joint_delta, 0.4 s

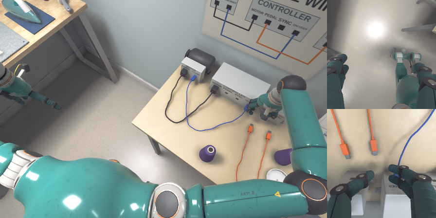R joints 118 102 -91 85 105 -82 -66, 517 -516 88, 7 2 -100, 28 96 4, 27, tips 0 -23 145, 12 22 147, -12 21 147. L joints 38 109 37 125 -48 112 -31, 304 318 247, 0 0 -100, 0 -100 0, 126, tips 0 75 145, 12 -74 147, -12 -74 147. Torso joints 339. Base. Camera 127 -234 807, 40 15 -90, 24 -97 -6

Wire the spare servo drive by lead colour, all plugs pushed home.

R456594494509503516361504t500498501i500502500m500502500 L500500500500500500499500 B500500500
